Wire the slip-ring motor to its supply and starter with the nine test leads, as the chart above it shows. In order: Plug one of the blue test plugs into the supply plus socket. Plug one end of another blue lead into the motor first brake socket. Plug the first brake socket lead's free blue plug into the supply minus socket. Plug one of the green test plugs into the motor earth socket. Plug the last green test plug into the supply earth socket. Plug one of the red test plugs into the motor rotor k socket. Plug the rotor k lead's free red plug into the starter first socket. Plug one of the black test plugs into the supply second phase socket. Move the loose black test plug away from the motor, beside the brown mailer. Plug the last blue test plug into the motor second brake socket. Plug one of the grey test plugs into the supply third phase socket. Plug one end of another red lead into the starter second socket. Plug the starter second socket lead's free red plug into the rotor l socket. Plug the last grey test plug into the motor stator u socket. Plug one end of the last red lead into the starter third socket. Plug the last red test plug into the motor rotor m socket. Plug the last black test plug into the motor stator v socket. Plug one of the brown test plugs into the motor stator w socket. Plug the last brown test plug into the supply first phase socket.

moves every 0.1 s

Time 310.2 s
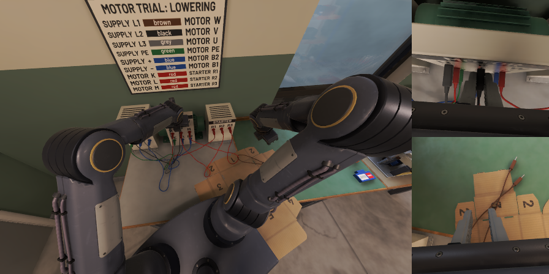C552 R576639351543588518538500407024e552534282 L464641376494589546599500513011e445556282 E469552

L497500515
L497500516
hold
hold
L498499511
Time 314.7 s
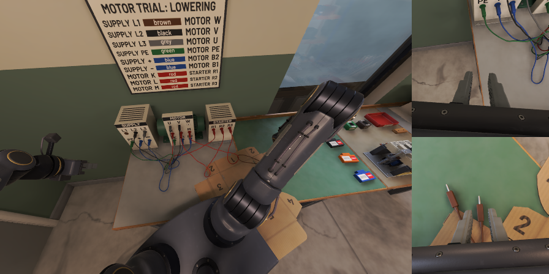C552 R612677331541588478453499411024e573555314 L382628310506588547599499489024e407539221 E469552

L453499466500504501500
L455498467500504500500
L454498466500504500500
L455499467500504500500
L457499468500503501500
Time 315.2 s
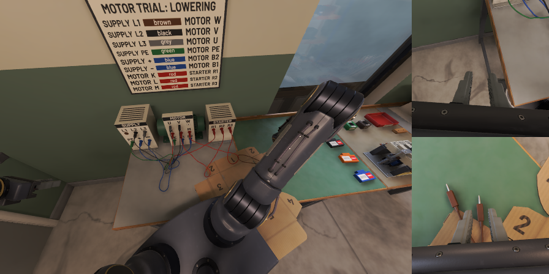C552 R612677331542588478454499411024e573554314 L357628293509588546598500481024e404542217 E469552

L462499471500503501500
L470499477500503500500
L480499485
L490499492
L496499496
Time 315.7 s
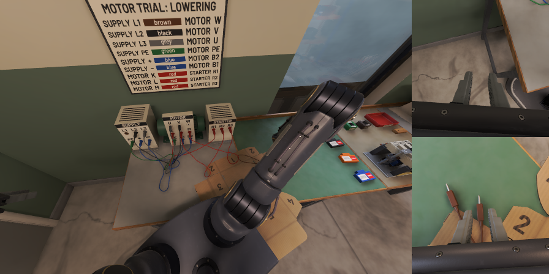C552 R612677331542588478454499411024e574554314 L346627285511588546598500478024e399544217 E469552

hold
hold
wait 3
R501500499 L501500500
L501500501
hold
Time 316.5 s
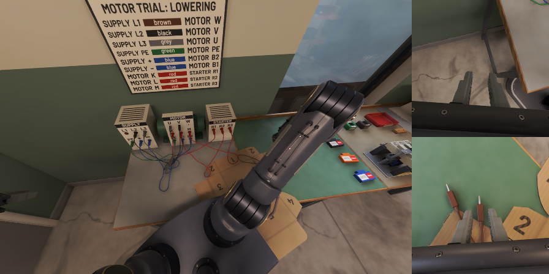C552 R612677331542588478454499411024e574555314 L346628285510588546598500478024e399545218 E469552

hold
hold
R503500501501498500500
R507501503501495500500
R514503507500491500500
R520504511500487500500e509506500
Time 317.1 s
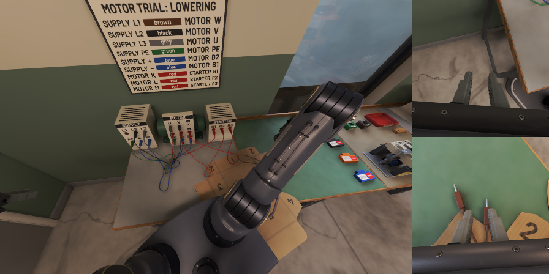C552 R616678333544588482463500407024e574555314 L346628285510588546598500478024e399545218 E469552

R524505513500483500500
R525506514501482500500
R521512510501487500500
R515518506500492500500
R508519502500496500500
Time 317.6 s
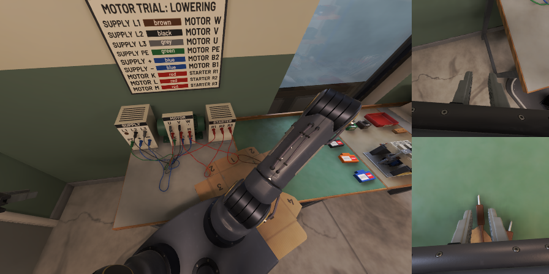C552 R626685339546588493485500401024e580561316 L346628285510588546598500478024e399545218 E469552

R503514500
R500507499
hold
hold
R500501499500500500476
hold
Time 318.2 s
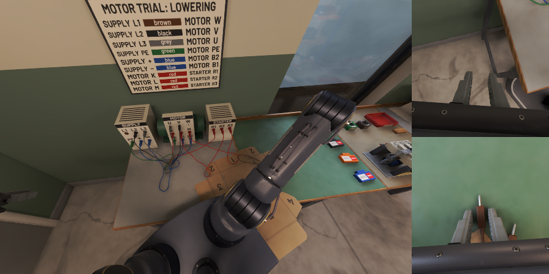C552 R627687339547588493485500401024e581564318 L346628285510588546598500478024e399545218 E469552

hold
hold
hold
R500501499
R500500499
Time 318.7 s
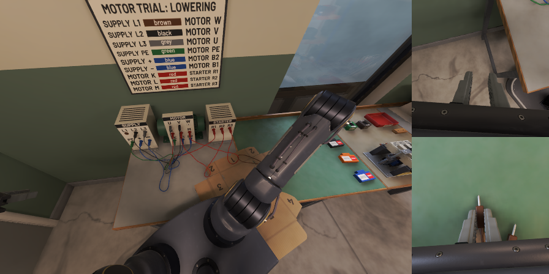C552 R627687339547588493486500401011e581564318 L346628285510588546598500478024e399545218 E469552

R500496499500500500500
R499489499500499499500
R499476499500497498500
R499465500500496498500
R497456501500495497500
